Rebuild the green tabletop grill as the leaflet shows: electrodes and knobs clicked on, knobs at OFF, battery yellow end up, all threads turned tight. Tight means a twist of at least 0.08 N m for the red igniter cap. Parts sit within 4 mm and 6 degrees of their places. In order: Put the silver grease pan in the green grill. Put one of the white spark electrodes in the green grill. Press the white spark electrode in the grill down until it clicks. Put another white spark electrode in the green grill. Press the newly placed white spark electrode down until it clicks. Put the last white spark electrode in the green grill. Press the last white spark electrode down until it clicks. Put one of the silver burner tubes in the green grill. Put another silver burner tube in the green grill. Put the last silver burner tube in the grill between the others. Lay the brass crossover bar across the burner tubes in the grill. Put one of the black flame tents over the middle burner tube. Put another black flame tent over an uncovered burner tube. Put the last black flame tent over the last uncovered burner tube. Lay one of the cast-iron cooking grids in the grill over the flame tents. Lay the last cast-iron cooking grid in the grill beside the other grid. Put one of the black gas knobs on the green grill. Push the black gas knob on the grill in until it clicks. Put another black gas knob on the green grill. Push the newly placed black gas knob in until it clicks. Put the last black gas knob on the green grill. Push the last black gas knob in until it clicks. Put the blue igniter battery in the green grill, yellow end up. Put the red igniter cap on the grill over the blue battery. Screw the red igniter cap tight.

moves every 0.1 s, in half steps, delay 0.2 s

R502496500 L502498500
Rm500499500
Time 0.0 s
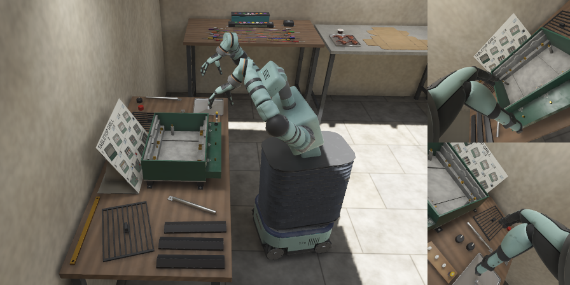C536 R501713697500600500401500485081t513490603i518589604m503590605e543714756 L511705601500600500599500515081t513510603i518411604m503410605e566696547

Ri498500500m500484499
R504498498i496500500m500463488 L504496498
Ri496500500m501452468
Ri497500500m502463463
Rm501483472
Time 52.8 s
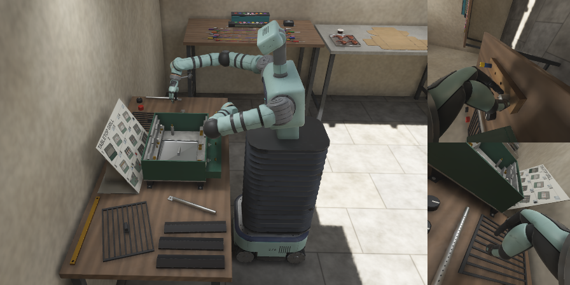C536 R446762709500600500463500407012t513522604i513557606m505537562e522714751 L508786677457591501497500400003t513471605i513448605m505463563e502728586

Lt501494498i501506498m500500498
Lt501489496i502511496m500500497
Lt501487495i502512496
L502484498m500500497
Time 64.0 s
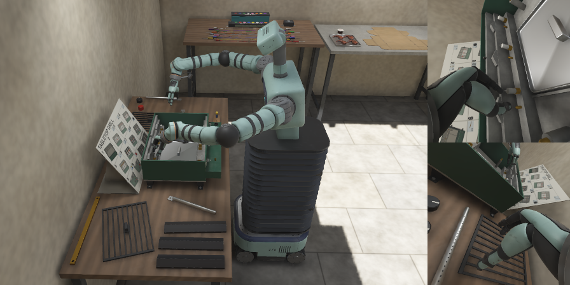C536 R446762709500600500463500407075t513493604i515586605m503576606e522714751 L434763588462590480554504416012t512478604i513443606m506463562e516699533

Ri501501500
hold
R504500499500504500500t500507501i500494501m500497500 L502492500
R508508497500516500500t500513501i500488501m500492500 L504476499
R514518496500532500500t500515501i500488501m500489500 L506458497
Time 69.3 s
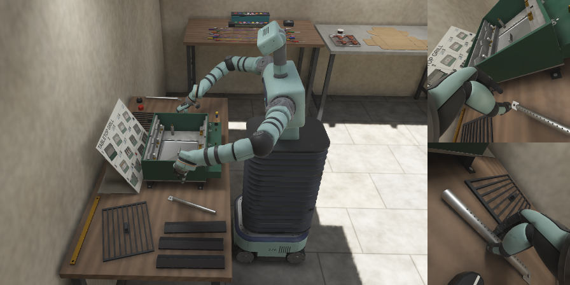C536 R456792705500600500400500497013t513525605i517551605m504551605e530724756 L466762539500600500554500416012t512478604i513443606m506463562e545694512

R502418488498490500500
R504402481498486500500
R503394477500484500500
R503392475500482500500
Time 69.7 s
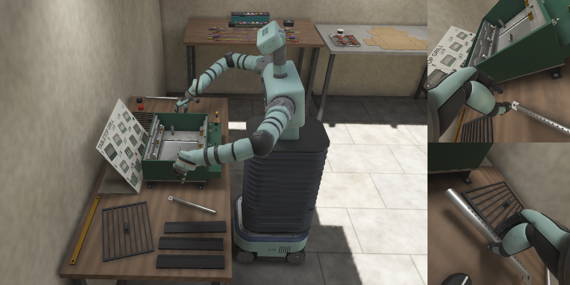C536 R456783704500600500400500494012t513526604i517552605m503551605e530718758 L466762539500600500554500416012t512478604i513443606m506463562e545694512

R503392475500480500500
R503402463500474500500e487452490
R504414449500464500500
R506438437500454500500
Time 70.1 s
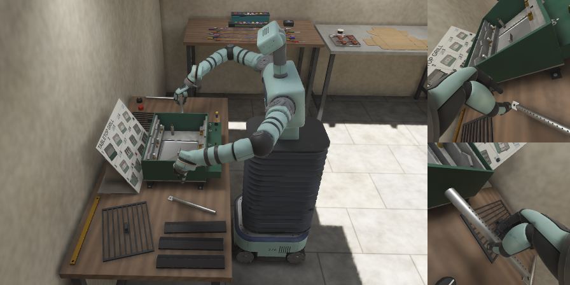C536 R457757698500600500402500480012t513526604i517552605m503551605e530706759 L466762539500600500554500416012t512478604i513443606m506463562e545694512

R505466433498450500500
R505484429498448500500
R505492429500448500500
R507496429500448500500t500513496i500491497
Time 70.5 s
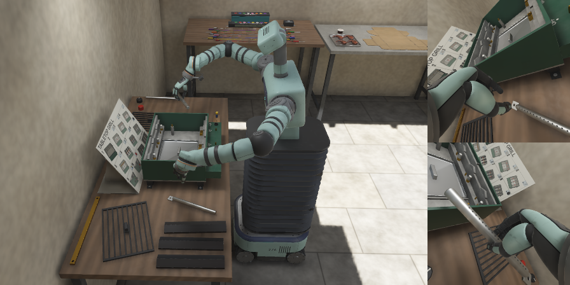C536 R457744685500600500414500450012t513526604i517552605m503551605e525701755 L466762539500600500554500416012t512478604i513443606m506463562e545694512

R507496429498448500500
R507498429498446500500
R507500429500446502500
R507504429500448502500
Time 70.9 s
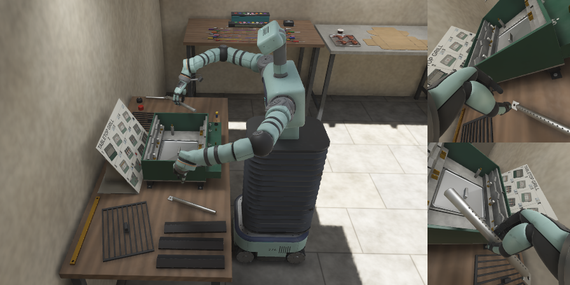C536 R458744669500600500440500420012t513526604i517552605m503551605e517705746 L466762539500600500554500416012t512478604i513443606m506463562e545694512

R507510431500448500500
R506518437498452500500
R505528445498460502500
R505536463500472502500
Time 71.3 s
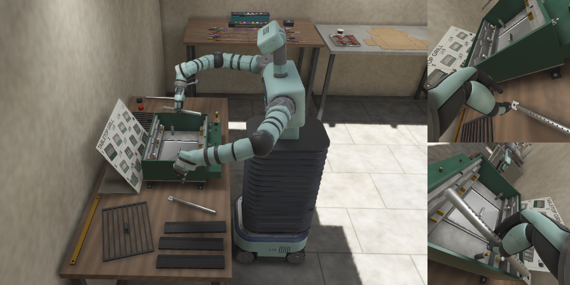C536 R459746653500600500477500403012t513526604i517552605m503551605e509710732 L466762539500600500554500416012t512478604i513443606m506463562e545693512

R504538485
R504528499
hold
R502498504
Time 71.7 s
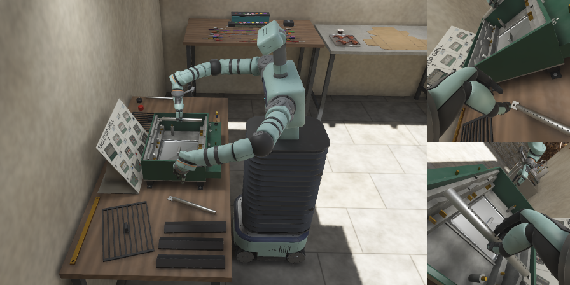C536 R460754644500600500498500400012t513526604i517552605m503551605e506716723 L466762539500600500554500416012t512478604i513443606m506463562e545693512

hold
Rt499513496
R502502502498496500500
R504510499496490501500
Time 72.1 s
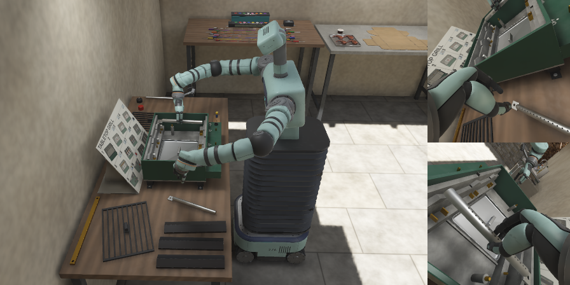C536 R460755644500600500498500400013t513526604i517552605m503551605e506717723 L466762539500600500554500416012t512478604i513443606m506463562e545693512

R504526499496490501500
R502542502
R502548502500500500500
R502546502
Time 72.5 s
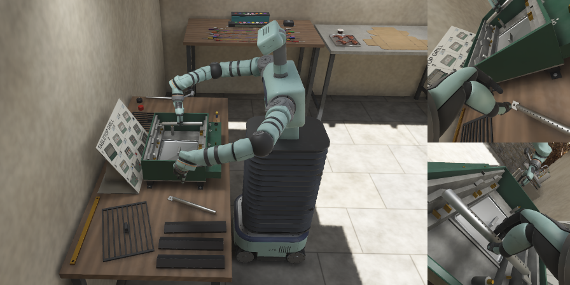C536 R460760644500600497503497400013t512526604i517551605m503551606e506720722 L466762539500600500554500416012t512478604i513443606m506463562e545693512

R504536501
R504524501
R502516502
R502514502
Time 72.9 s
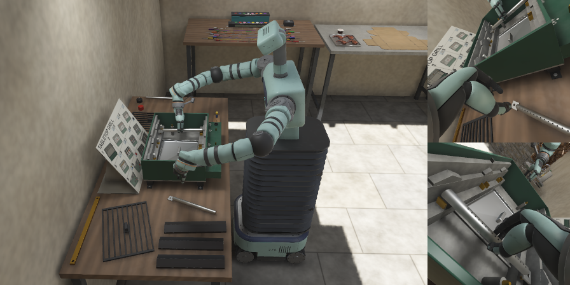C536 R460770644500600498503498400013t512526604i517551605m503551606e507726721 L466762539500600500554500416012t512478604i513443606m506463562e545693512

R502510502
hold
hold
Rt500510497i500494498m500496498
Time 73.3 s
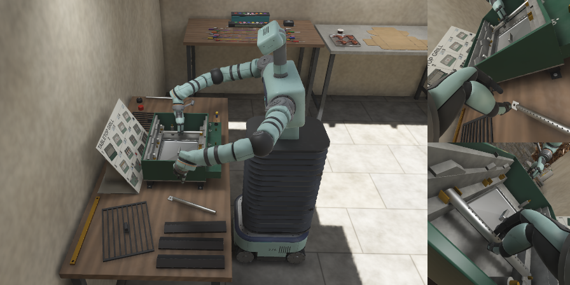C536 R460773644500600498503498400012t512526604i517551605m503551605e508728720 L466762539500600500554500416012t512478604i513443606m506463562e545693512

R502498502500498500500t500503499i500498499m500499499
Rt500499500i500501500m500501500
R502492502500500500500t500499500i500502500m500502500
R502476502t500498500i500502500m500502500
R502454504t500498500i500502500m500503500
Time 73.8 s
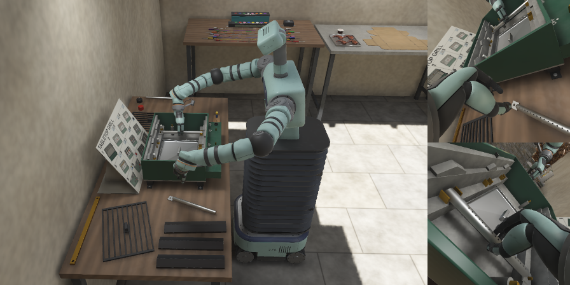C536 R460773644500600498503498400015t512524605i517552605m503552605e508728720 L466762539500600500554500416012t512478604i513443606m506463562e545694512

R504434516500502500500t500495500i500505500m500507500
R506422528500504500500t500496500m500506500
R507418539500504500500i500504500e501450538
R509422551500506500500
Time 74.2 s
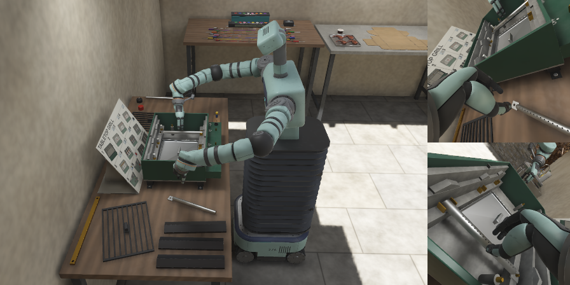C536 R460762646500600498502498400023t512521605i517556605m503557605e507723722 L466762539500600500554500416012t512478604i513443606m506463562e545693512

R509434569500508500500
R511448585500508498500
R515472599500510498500
R516492607502512500500
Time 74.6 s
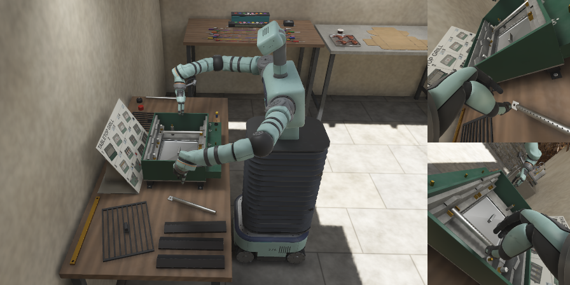C536 R461747658499600498497498400027t512520605i517559605m503560605e509713733 L466762539500600500554500416012t512478604i513443606m506463562e545694512

R514508611502512498500
R514518609500512498500
R514522607500512500500
R514522609502510500500
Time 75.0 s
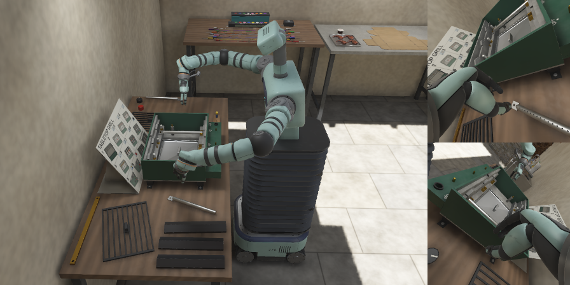C536 R464746682499600499488498401027t512520605i517559605m503560605e520711749 L466762539500600500554500416012t512478604i513443606m506463562e545694512

R514522609502510498500
R514522607502512498500
R513522605502512500500
R513522605502512500500
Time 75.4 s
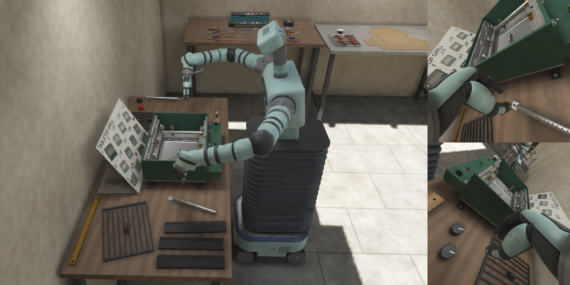C536 R467752705500600499480499402027t512520605i517559605m503560605e533712761 L466762539500600500554500416012t512478604i513443606m506463562e545694512

R516522607502512500500e541490523
R515520605502512500500e537490519
R513520601502512500500e530496514
R512520595502510500500e521502509
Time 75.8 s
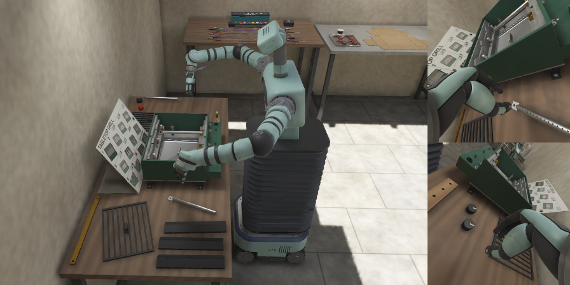C536 R470757729500600499471499404027t512520605i517559605m503560605e544710767 L466761539500600500554500416012t512478604i513443606m506463562e545694512

R510514575500508500500e513502504
R508508549500506500500
R507502523
hold
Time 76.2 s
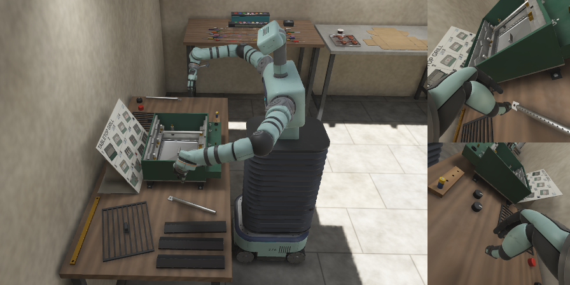C536 R471761746500600499464499407027t512520605i517559605m503560605e550709770 L466761539500600500554500416012t512478604i513443606m506463562e545694512

R502498500
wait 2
Lt500503501i500495501m499500504
Lt500513502i500485501m499496519
Lt500524501i502476500m498476537
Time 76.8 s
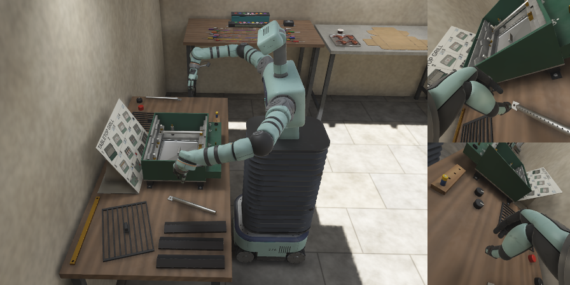C536 R472762749500600500463500407027t512520605i517559605m503560605e550709770 L466762539500600500554500416012t512478604i513443606m506463562e545694512

Lt500528499i502475498m497456538
Lt500522497i505481497m498457524
Lm501468508
Lm501483500
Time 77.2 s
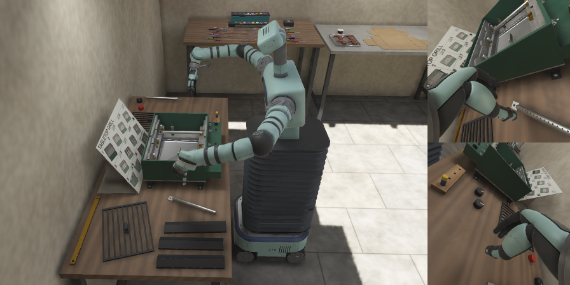C536 R472762749500600500463500407027t512520605i517559605m503560605e550709770 L466762539500600500554500416053t512499606i514421606m503445598e545694512

hold
hold
B501500502
B503500512
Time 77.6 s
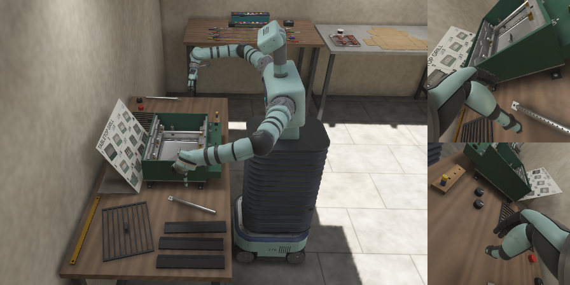C536 R472762749500600500463500407027t512520605i517559605m503560605e550709770 L466762539500600500554500416081t512511603i518411604m503412605e545694512

B506499528
B510498544
B513498555
B514499563
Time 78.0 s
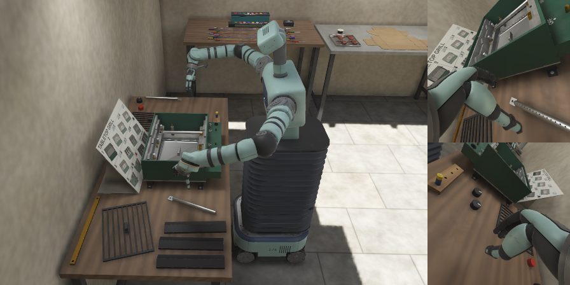C536 R469762746500600500466500406027t512520605i517559605m503560605e543710769 L468761536500600500556500417081t512511603i518411604m503411605e549694511

B514499565
R504494498 B514498561
B512498553
B509499541
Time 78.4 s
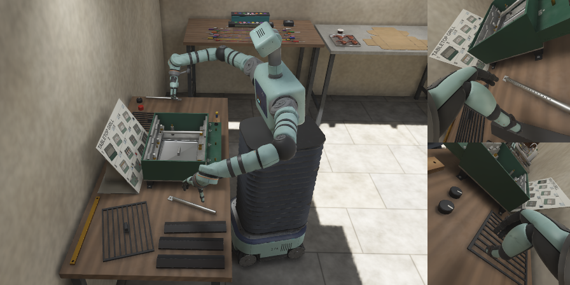C536 R443762720500600500485500401027t512520605i517559605m503560605e515710758 L484762514500600500571500430081t512511603i518411604m503411605e568694505

B505500525
hold
hold
hold
